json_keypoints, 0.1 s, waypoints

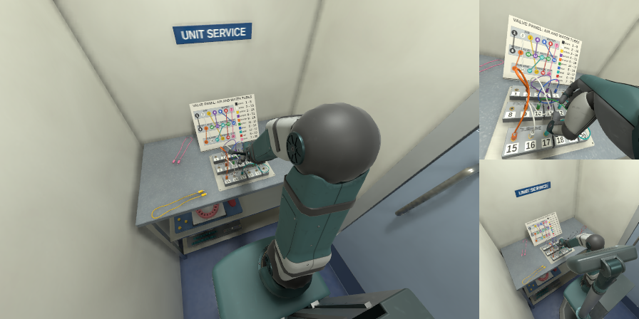R 524 -30 173, 27 28 -92, 84 -53 8, 12, tips 17 28 107, 17 66 108, 6 44 74. Base. Head -19 47. Camera 14 148 740, 65 -22 -73, -32 -95 0
{"arm": {"points": [492.3, -63.9, 284.0, 510.9, -22.0, 172.0, 537.6, -38.7, 174.6], "thumb": [17.2, 28.3, 106.9], "index": [17.4, 65.9, 107.8], "middle": [5.8, 43.7, 74.1]}, "base": [0.0, 0.0, 0.000], "head": [-0.327, 0.820]}

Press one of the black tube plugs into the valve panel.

{"arm": {"points": [536.8, -106.1, 307.8, 545.1, -99.6, 187.2, 574.9, -109.5, 192.9], "thumb": [17.4, 27.8, 106.9], "index": [17.0, 67.0, 107.7], "middle": [5.8, 43.9, 74.4]}, "base": [0.1, 0.0, 0.000], "head": [-0.322, 0.820]}
